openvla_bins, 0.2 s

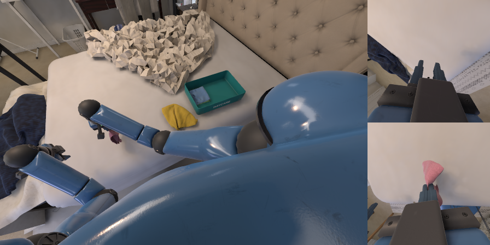R -423 30 686, -24 37 90, 85 -36 38, 3. L -612 166 624, -29 23 93, 67 74 2, 28. Base. Camera 809, 0 -48 -88

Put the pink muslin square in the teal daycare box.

148 103 132 132 128 130 0 128 128 128 128 128 128 77 128 128 128
